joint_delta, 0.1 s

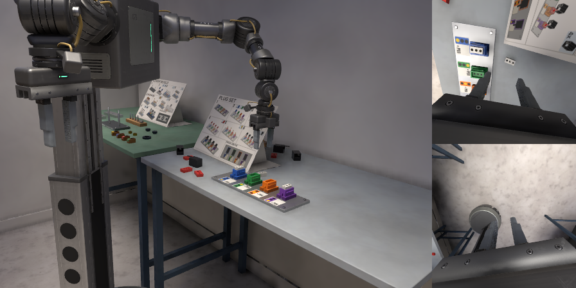R joints 40 120 -53 127 -69 13 -47, 202 -595 342, 0 1 -100, -44 -90 0, 28. L joints 92 23 -125 92 -55 1 113, 526 217 135, -1 0 -100, 72 69 -1, 55. Torso joints 914. Base. Camera 570 -1163 503, -16 95 -26, 99 17 2

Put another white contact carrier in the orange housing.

R501499496500501498499500 L430512505443524462381500 T502 B500500500
